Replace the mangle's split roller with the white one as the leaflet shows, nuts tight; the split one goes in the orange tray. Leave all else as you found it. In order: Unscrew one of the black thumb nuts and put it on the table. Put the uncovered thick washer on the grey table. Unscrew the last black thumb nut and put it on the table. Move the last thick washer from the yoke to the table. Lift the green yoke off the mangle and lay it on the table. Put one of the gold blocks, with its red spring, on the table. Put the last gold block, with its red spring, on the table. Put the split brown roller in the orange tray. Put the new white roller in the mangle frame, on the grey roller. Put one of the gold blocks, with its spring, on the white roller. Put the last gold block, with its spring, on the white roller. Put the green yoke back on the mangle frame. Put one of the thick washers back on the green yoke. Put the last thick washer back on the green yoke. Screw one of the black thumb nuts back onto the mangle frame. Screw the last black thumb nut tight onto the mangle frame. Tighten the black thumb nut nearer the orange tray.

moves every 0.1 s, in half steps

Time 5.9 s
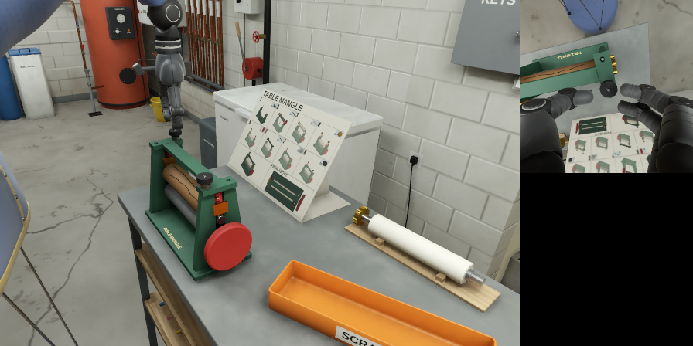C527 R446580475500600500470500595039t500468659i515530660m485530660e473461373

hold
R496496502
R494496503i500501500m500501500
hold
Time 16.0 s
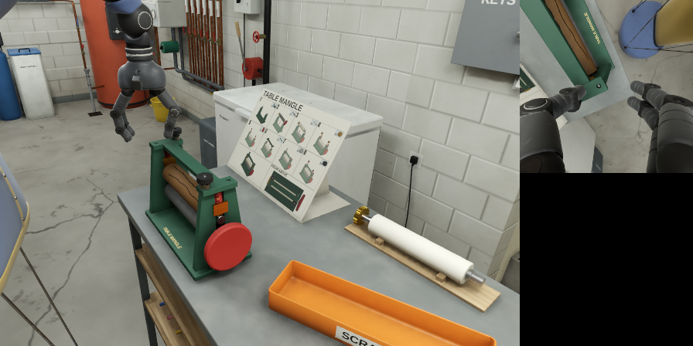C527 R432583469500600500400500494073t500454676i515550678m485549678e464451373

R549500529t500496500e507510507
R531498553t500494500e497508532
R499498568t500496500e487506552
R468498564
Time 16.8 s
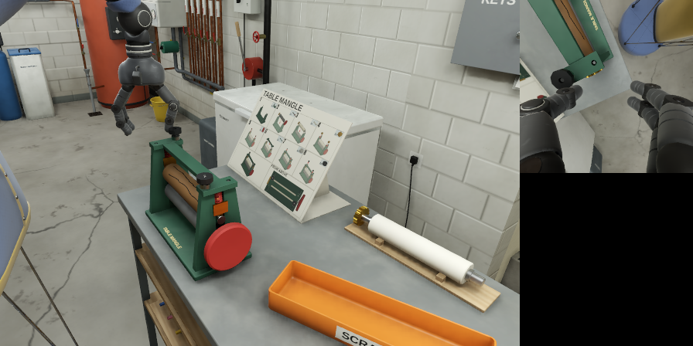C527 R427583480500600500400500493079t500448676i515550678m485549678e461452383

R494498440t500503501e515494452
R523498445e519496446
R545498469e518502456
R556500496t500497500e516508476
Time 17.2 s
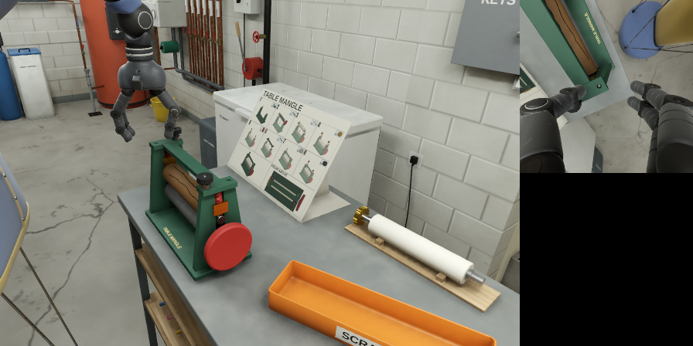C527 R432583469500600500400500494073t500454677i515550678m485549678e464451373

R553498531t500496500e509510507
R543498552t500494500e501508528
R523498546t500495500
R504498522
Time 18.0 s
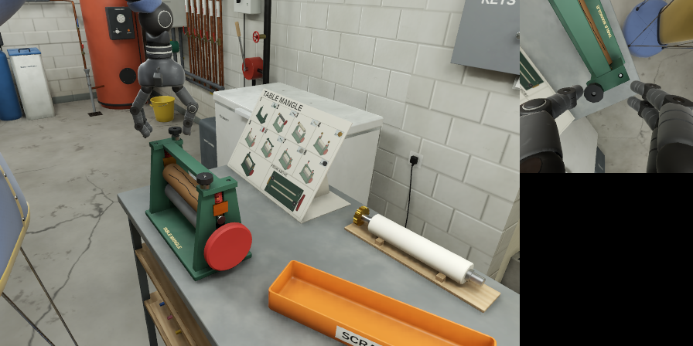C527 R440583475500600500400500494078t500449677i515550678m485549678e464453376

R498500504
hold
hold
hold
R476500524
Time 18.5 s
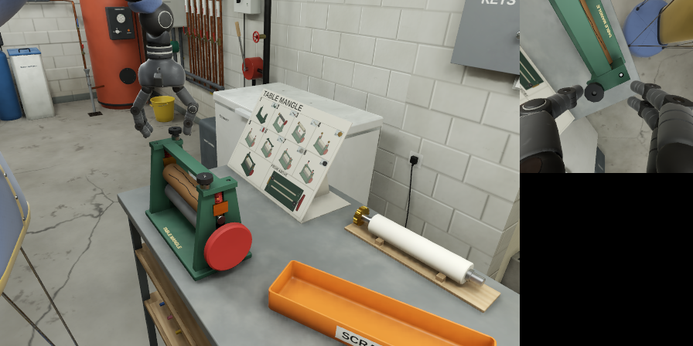C527 R440583476500600500400500494078t500449677i515550678m485549678e464453376

R456500543
R439500534
R432498507
R443498472t500503499e497494490
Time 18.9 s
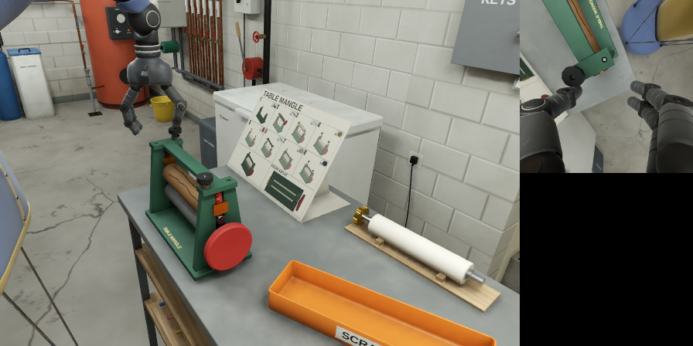C527 R430583481500600499400500494080t500447677i515550678m485549678e461453384

R465496449e505492467
R496496442t500502499e517496450
R525498445e525500445
R547500469t500499500
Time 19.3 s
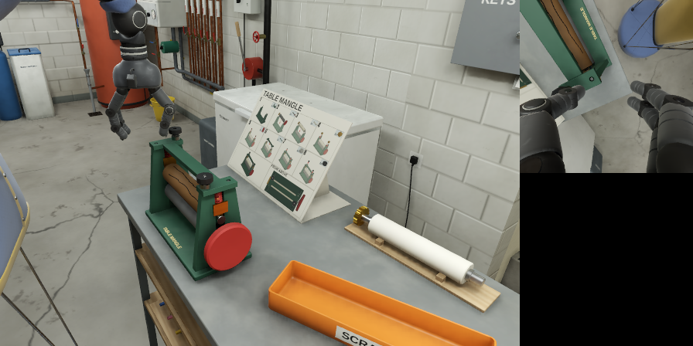C527 R428583471500600500400500493074t500453676i515550678m485549678e463451376

R558498496t500496501
R557498530500500500500t500492501
R547500552t500491501
R525500546t500493501
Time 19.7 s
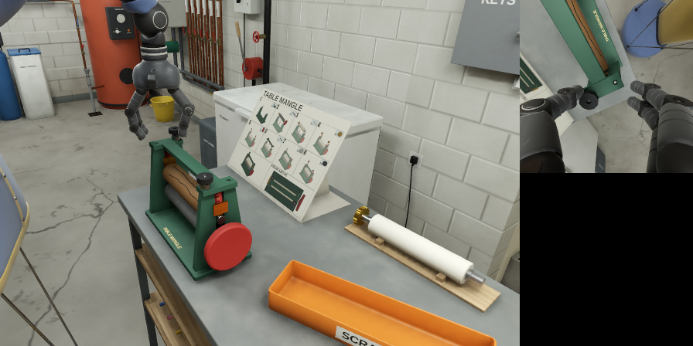C527 R438583472500600500400500495078t500449676i515550678m485549678e466454375

Rt500498501
R496496502t500501500
Rt500503500
R500498500i500496499m500496498
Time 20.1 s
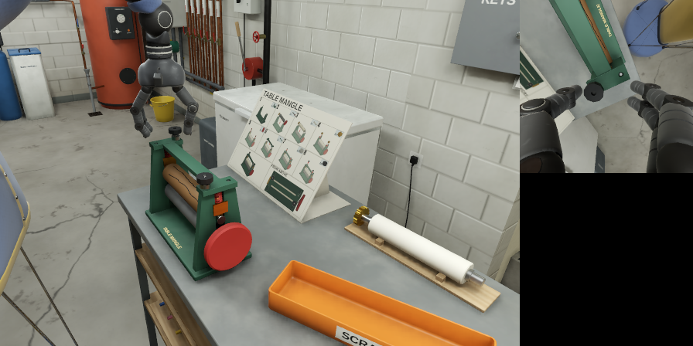C527 R440583476500600500400500494080t500447677i515550678m485549678e465454376

R512504503t500510493i500488487m500488486e500502500
R522508504t500512488i500488486m500486482
R522512504t500512486i500488485m500488486
R518514502t500511488i500489492m500490494
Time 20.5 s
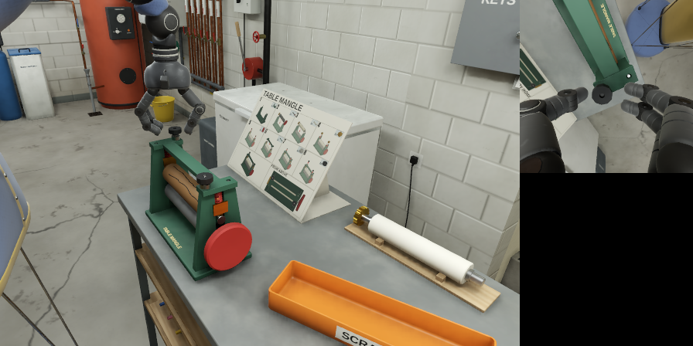C527 R444585476500600500400500494052t500460666i515536664m485534661e466454376

R510512503t500508492i500489496m500490499
R502508502t500505496i500491499m500488500
R496504502t500503499i500487500m500488500
R496502500500496500500t500504500i500495500m500495500
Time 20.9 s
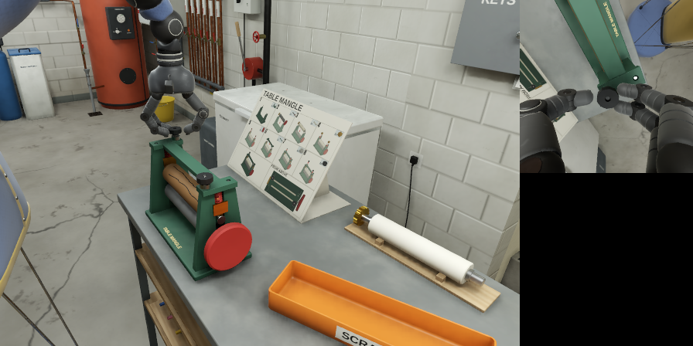C527 R446587476500600500400500494031t500468658i515524661m485521660e467456376

R496498502500492500500t500506501i500499500m500500499
R500498502500482498500t500512500
R498498502500450498500t500501499i500497498m500498499e484484506
R496498502500418500500t500501498i500493498m500494499
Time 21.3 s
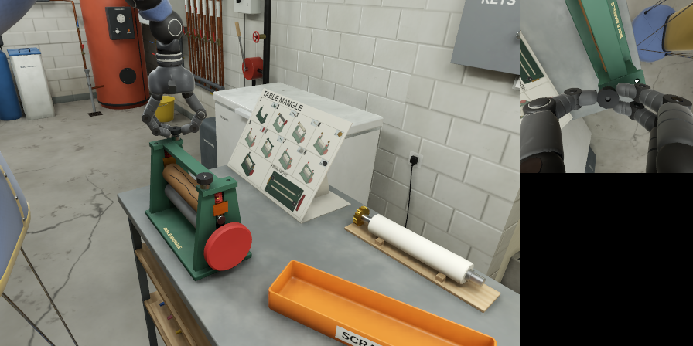C527 R446587476500600500403500476023t500476659i515523661m485521660e465454377

R496498502500400500500t500502496i500490496m500491497e472474505
R498498502500396500500t500506496i500490496m500491497
R498496502500396500500t500506497m500493497e468472505
R500496504500396500500t500508497i500490496m500492497
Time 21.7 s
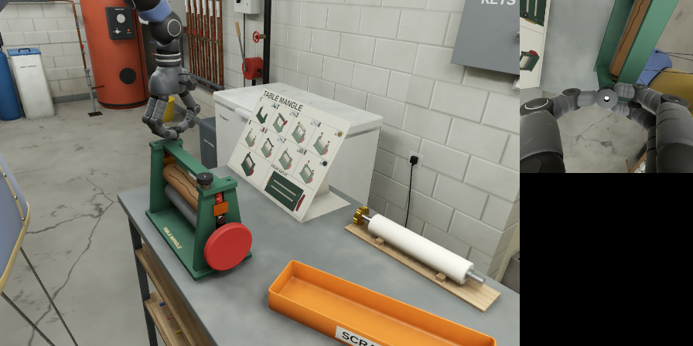C527 R445587476500600500444500417021t500475657i515520660m485518659e459449378

R498496504502396500500e466472505
R498496502502398500500
R498496502500398500500m500491497e467476507
R498498504500396500500e463476510
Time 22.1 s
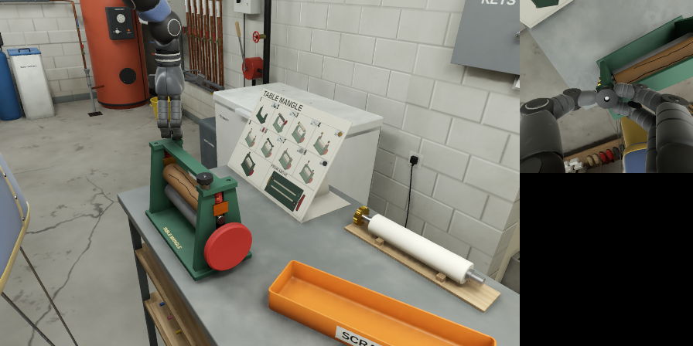C527 R445587476501600500515500401021t500476657i515520660m485518660e452443380

R496498504500396500500
R496496502500404500500
R496494504500438502500e478486504
R496492504
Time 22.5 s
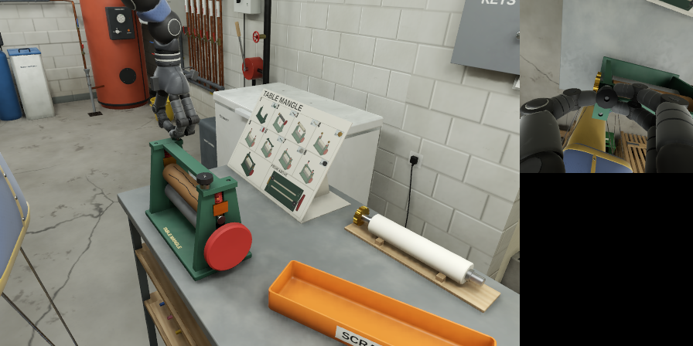C527 R445587476500600500571500429021t500476658i515520660m485518660e444438381

R496492504
hold
hold
R496482504
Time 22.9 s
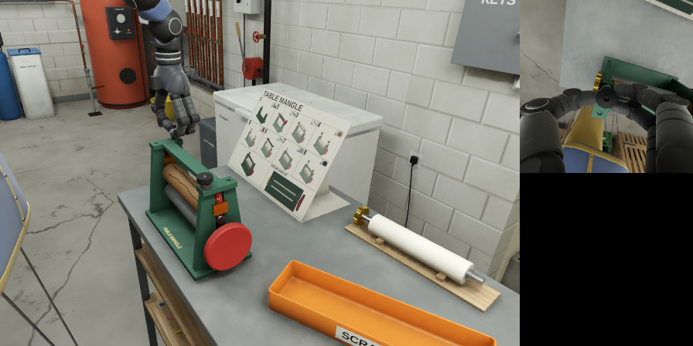C527 R445586476500600500572500431021t500475658i515520660m485518660e444438381

R497468506500498500500
R490456517500482500500
R481458532500462500500
R469488555500436498500
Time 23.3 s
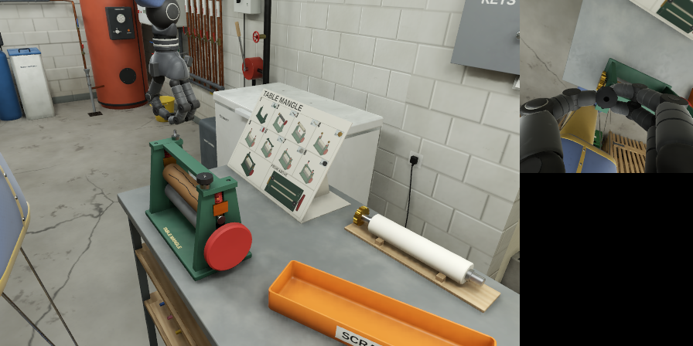C527 R443579479500600500581500441020t500475658i515519660m485517660e439434381

R463526570500416500500e454506581
R464560566500408500500
R471576551502408500500
R480590536502424500500e521550570
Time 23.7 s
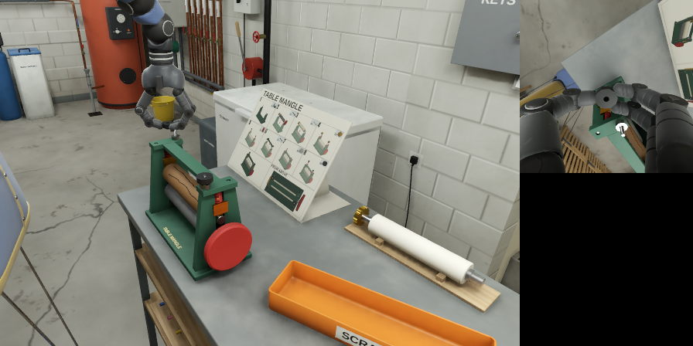C527 R437589492500600499600500500020t500475658i515519660m485517660e430437398

R483600528502448502500e563574562
R486610522502468502500e574586559
R489606515502486500500t500508497m500492495e569586551
R489602511e569590545
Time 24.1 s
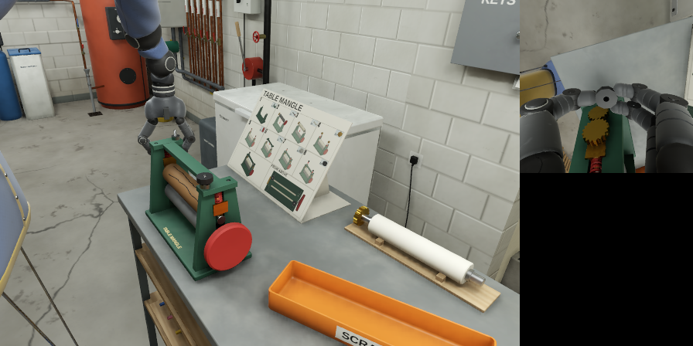C527 R434614498500600499596501528020t500475658i515519660m485517660e443453411

R491598507e557584545
R494596505e548582541
R496592502e540578538
R496584500e537574530
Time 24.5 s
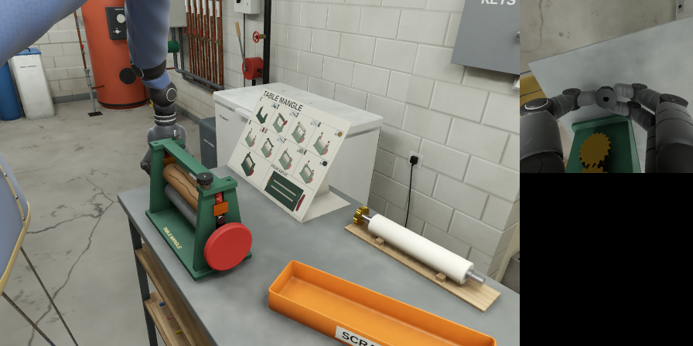C527 R434634499500600499596500527020t500475658i515519660m485516659e453470420

R498568500e542570520
R498550500e543564510
R498534498e538554502
R498520498e526536499
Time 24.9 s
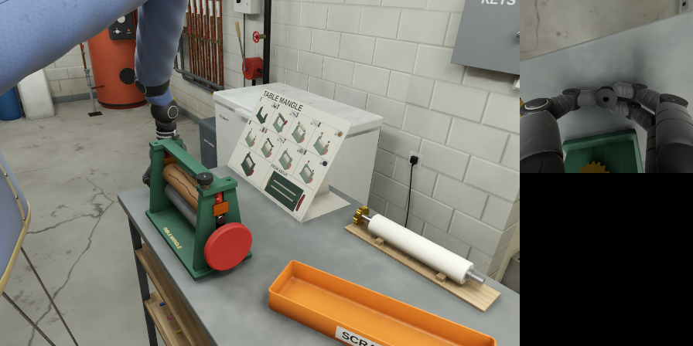C527 R434644499500600500596500527020t500475658i515519660m485516659e461483422

hold
hold
hold
R496500498t500504499i500496499m500496498e510512497
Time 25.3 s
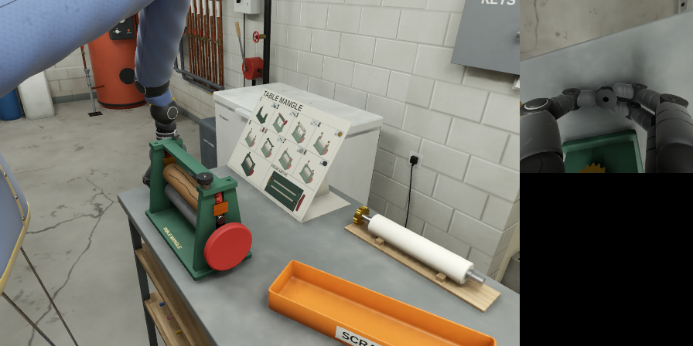C527 R434644499500600500596500527020t500474658i515519659m485516659e462484422

R498496498t500501500i500499500m500499500e516516494
Rt500499500i500501500m500501500e514514495
Rt500498500i500502500m500502500
Rt500497499i500504499m500504499
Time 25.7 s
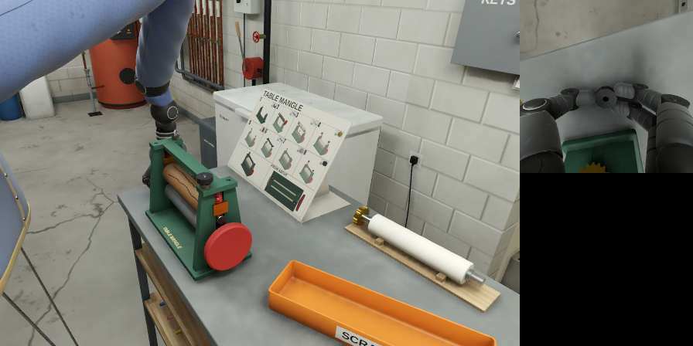C527 R434644499500600500596500527024t500472658i515520660m485518659e464486421

Rt500493500i500509500m500511500
R498498500t500491501i500512500m500514500
Rt500496501i500508501m500510501
Rt500500501
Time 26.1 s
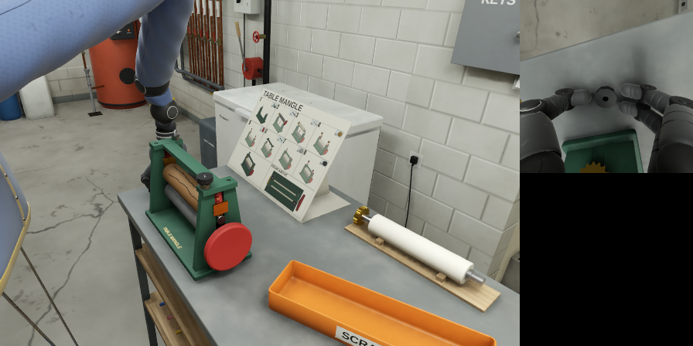C527 R434644499500600500596500527043t500466659i515531660m485531660e464486421

Rt500499502
R498498498t500502501i500497499m500497499
R498498496t500506499i500494498m500494498
Rt500508498i500492498m500492498
Rt500500499i500503501m500503501
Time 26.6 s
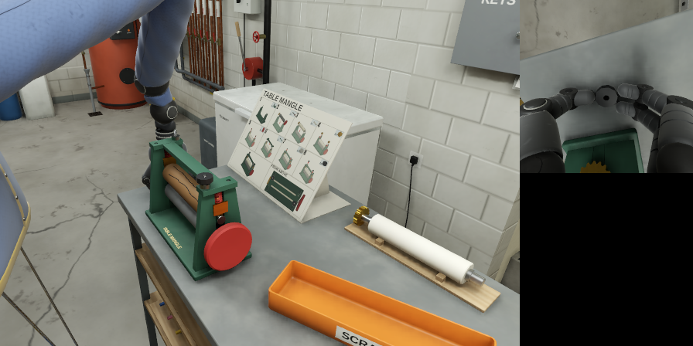C527 R434644499500600500596500527031t500472658i515525658m485525658e464486421

hold
hold
R498468500t500505501i500496501m500496501
R500432500500504500500t500506500i500495500m500495500
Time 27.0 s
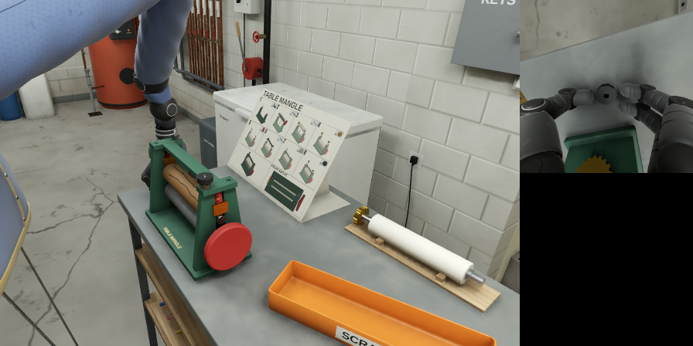C527 R434640499500600500596500527035t500471659i515529660m485529660e464485420

R500396498500522500500i500495500m500495500
R498376498500540500500t500499500i500499500m500499500
R498364500500554500500t500501499i500498499m500498499
R498362500498562500500t500501500i500498500m500498500
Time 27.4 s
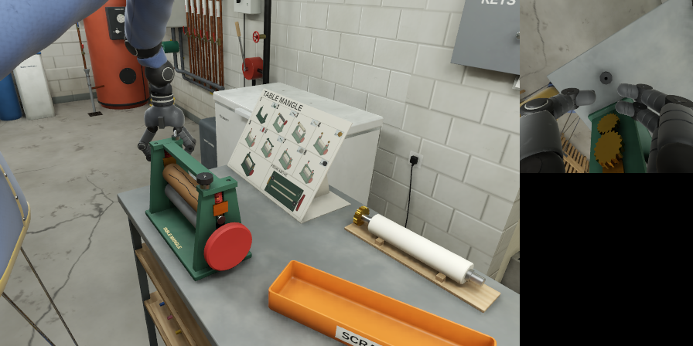C527 R434614498500600501600500496030t500473658i515525660m485525660e463472409

R498362500498566500500t500501499i500498499e489444451
R500364500498566500500t500505498i500495499m500495499e485446451
R505376489498562500500t500501500i500499500m500499500e493454448
R513396471498556500500t500504499i500497499m500497499e502464441
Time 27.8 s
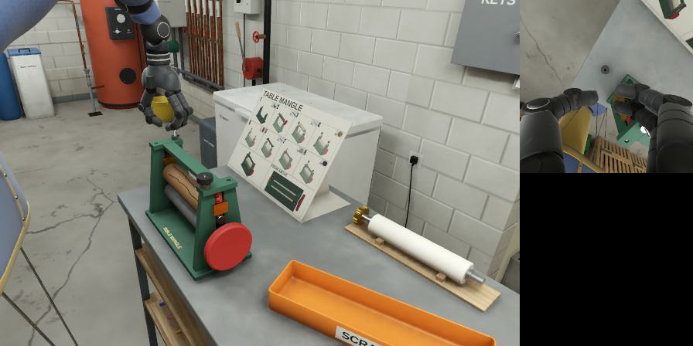C527 R434588497500600501588500453023t500476657i515522659m485522659e461461398

R530422443498554500500t500499502i500502501m500501501e520474424
R542450419498552500500t500499501e535488410
R543482411498546500500i500502501e543502411
R538508422498538500500e541512430
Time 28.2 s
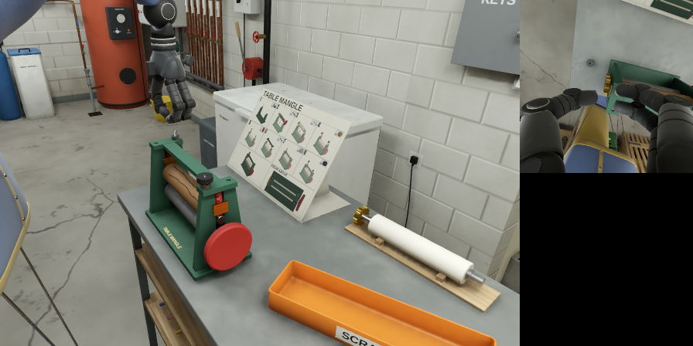C527 R443579480500600501566500425025t500475659i515523660m485523660e467457380

R523536451498524500500e535524466
R508550483498512500500e526530499
R498546498
R496532502
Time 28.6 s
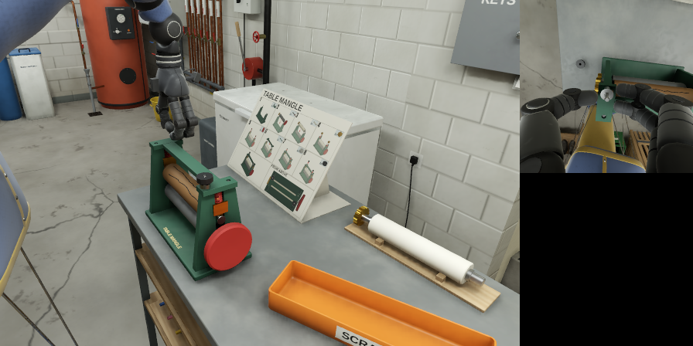C527 R445589476500600500560500420025t500475659i515523660m485523660e472462377

hold
R498502498
hold
hold
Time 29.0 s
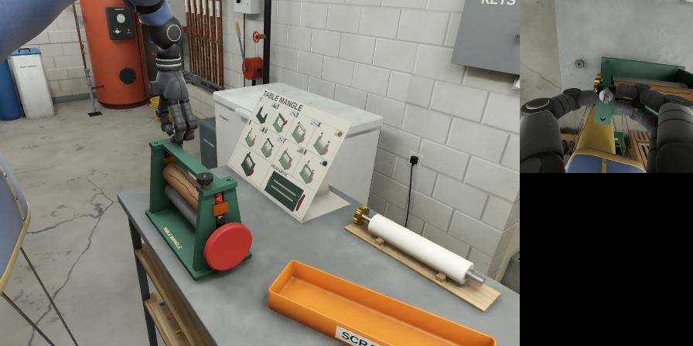C527 R445590476500600500560500420025t500475659i515523660m485523660e473463377

hold
hold
R496498504
R496498504
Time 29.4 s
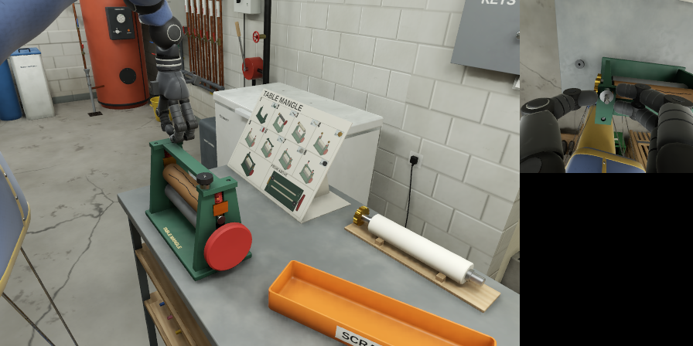C527 R445590476500600500560500420025t500475659i515523660m485523660e473463377

hold
hold
Rt500505500i500496500m500496500
Rt500506500i500495500m500495500
Ri500495500m500495500
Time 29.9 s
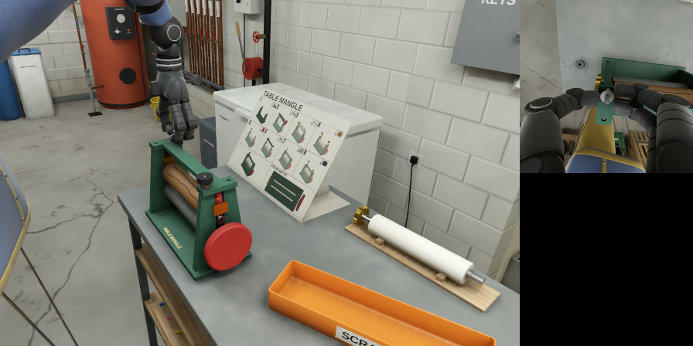C527 R445590476500600500560500420017t500480659i515520660m485519660e473463377

Rt500503500i500495500m500495500
Rt500502500i500495500m500495500
Rt500503500i500495500m500495500
Rt500498500i500495500m500499500
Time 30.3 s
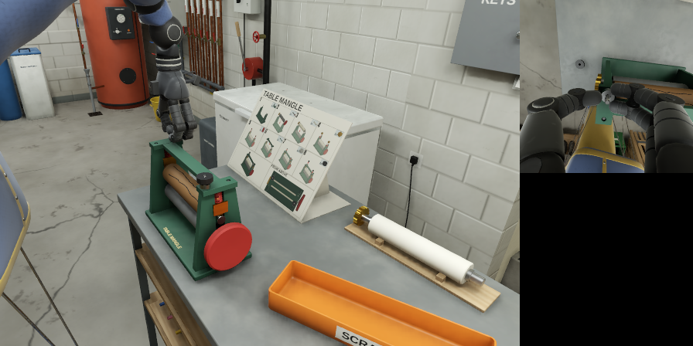C527 R445590476500600500560500420010t500482659i515515660m485515661e473463377

Rt500500499i500499499m500499499
Rt500503498i500498499m500497498
Rt500506497i500499498m500496498
Ri500498499
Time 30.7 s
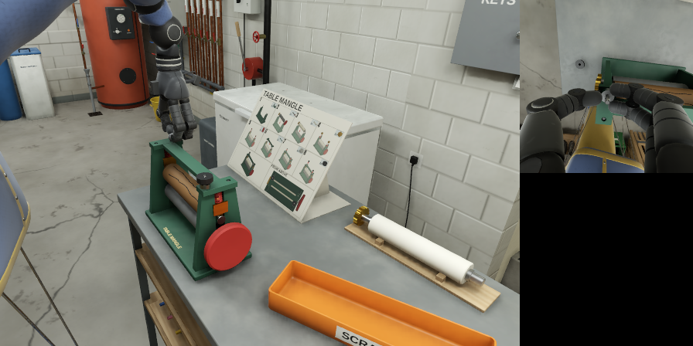C527 R445590476500600500560500420009t500482658i515514660m485514660e473463377

Rt500504499
Rt500502500m500497499
hold
hold
R498490502
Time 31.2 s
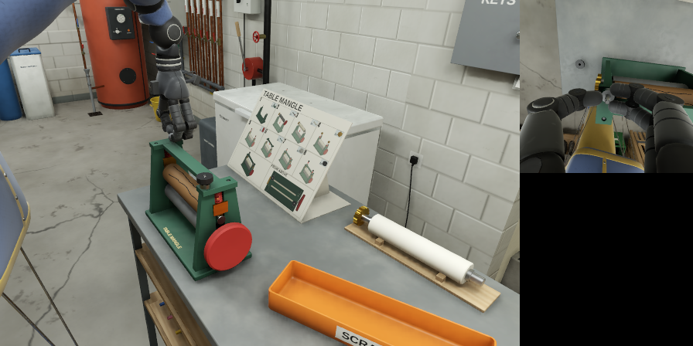C527 R445590476500600500560500420009t500483658i515515660m485514660e473463377

R498482502
R496476502i500497499
R496474502t500503499i500496499m500497499
R498474502t500504498i500496498
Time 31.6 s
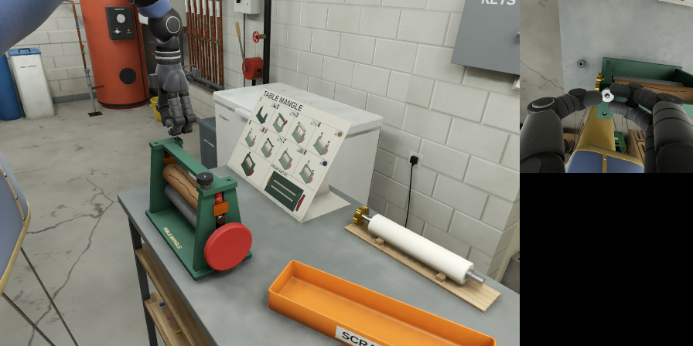C527 R445585476500600500560500420008t500483659i515514660m485513660e472461376

R498474502t500505498i500495498m500496499
R498468504500502500500m500496498
R503460510500506500500t500506497i500494497m500495498
R515470533500512500500t500507497
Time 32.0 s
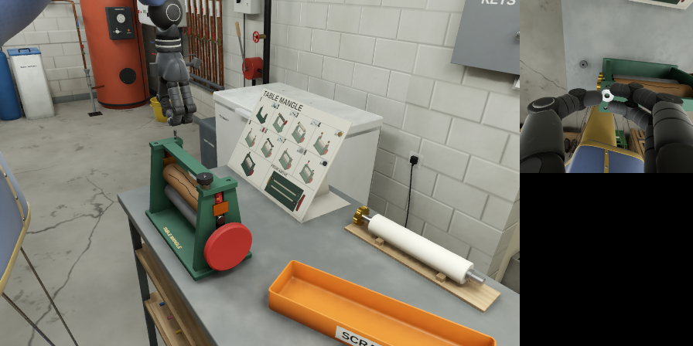C527 R446578478500600500558500418008t500483659i515514660m485513660e470458374

R532490559500522500500
R544520582498532500500t500508496i500493496m500494497
R549542591498540498500e502544582
R547570584500546498500e512562581
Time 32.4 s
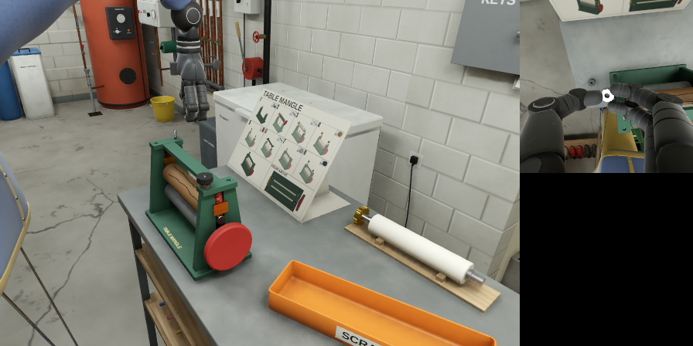C527 R456583494499600499536499407008t500483659i515514660m485513660e469463387

R539592572502550498500e524580574
R532612555502554498500e535596565
R525622544502556498500e538602556
R515630531502554498500
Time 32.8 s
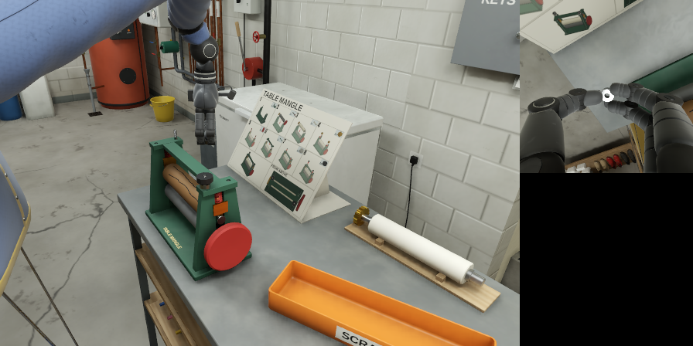C527 R463607505499600499498499400008t500483659i515514660m485513660e475481401

R510634521502552498500
R503634514502550498500
R503626508502544498500
R498606502502532498500
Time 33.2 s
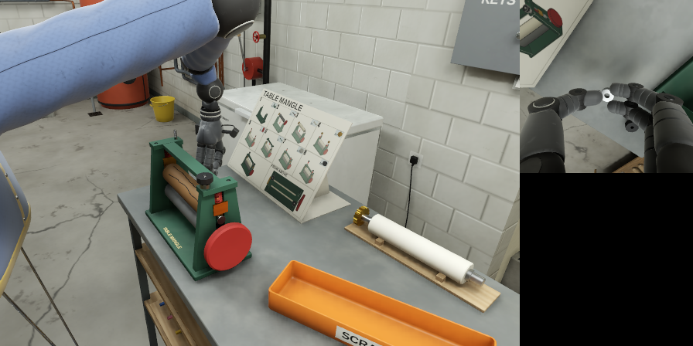C527 R465634508499600499466499406008t500483659i515514660m485513660e482503409

R496576500502518498500e512556515
R496550500502508498500
R496528498
R498512498
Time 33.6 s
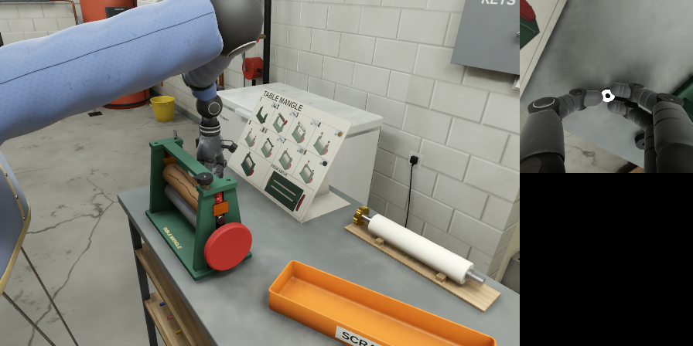C527 R464643508500600500461500408008t500483658i515515660m485513660e483511411

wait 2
R500504498t500504498i500496498m500497499
R500500498t500500501i500499500m500499500
Rt500498500i500502500m500502500
R498494500500502500500t500497500i500503500m500503500
R498468498500508500500t500495500i500505500m500505500
